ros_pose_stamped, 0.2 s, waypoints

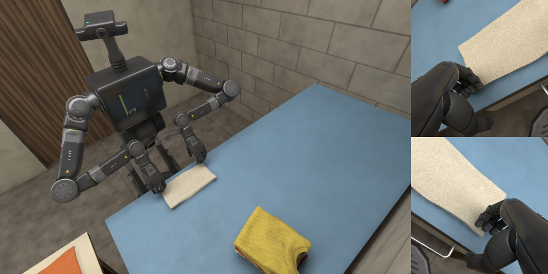R 282 -109 827, -14 0 -99, 99 1 -14, 46, tips 15 16 124, 21 77 126, 4 77 125, -13 77 122, -28 80 109. L 280 114 828, -13 0 -99, -99 -1 13, 46, tips 15 -16 124, 21 -77 125, 4 -78 125, -13 -77 122, -27 -80 109. Base. Camera 956 -282 1712, -59 42 -69, 65 75 -9
right_pose: {position: {x: 0.2822, y: -0.1085, z: 0.8272}, orientation: {x: -0.702, y: -0.709, z: 0.050, w: 0.048}}
right_gripper: {position: 0.0459}
right_thumb: {thumb_x: 0.0152, thumb_y: 0.0164, thumb_z: 0.1244}
right_index: {index_x: 0.0210, index_y: 0.0770, index_z: 0.1257}
right_middle: {middle_x: 0.0038, middle_y: 0.0775, middle_z: 0.1254}
right_ring: {ring_x: -0.0125, ring_y: 0.0772, ring_z: 0.1219}
right_little: {little_x: -0.0276, little_y: 0.0799, little_z: 0.1092}
left_pose: {position: {x: 0.2805, y: 0.1135, z: 0.8280}, orientation: {x: 0.708, y: -0.703, z: -0.046, w: 0.045}}
left_gripper: {position: 0.0462}
left_thumb: {thumb_x: 0.0151, thumb_y: -0.0162, thumb_z: 0.1244}
left_index: {index_x: 0.0210, index_y: -0.0771, index_z: 0.1249}
left_middle: {middle_x: 0.0036, middle_y: -0.0777, middle_z: 0.1249}
left_ring: {ring_x: -0.0129, ring_y: -0.0775, ring_z: 0.1219}
left_little: {little_x: -0.0274, little_y: -0.0798, little_z: 0.1093}
base: {forward: 0.0000, left: 0.0000, turn_left: 0.000}

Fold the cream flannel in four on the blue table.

right_pose: {position: {x: 0.2759, y: -0.1102, z: 0.8307}, orientation: {x: -0.701, y: -0.707, z: 0.068, w: 0.065}}
right_gripper: {position: 0.0461}
right_thumb: {thumb_x: 0.0151, thumb_y: 0.0165, thumb_z: 0.1244}
right_index: {index_x: 0.0211, index_y: 0.0768, index_z: 0.1256}
right_ring: {ring_x: -0.0131, ring_y: 0.0774, ring_z: 0.1221}
left_pose: {position: {x: 0.2749, y: 0.1140, z: 0.8315}, orientation: {x: 0.707, y: -0.702, z: -0.063, w: 0.063}}
left_gripper: {position: 0.0458}
left_thumb: {thumb_x: 0.0153, thumb_y: -0.0156, thumb_z: 0.1246}
left_little: {little_x: -0.0276, little_y: -0.0801, little_z: 0.1088}
base: {forward: 0.0002, left: 0.0000, turn_left: 0.000}
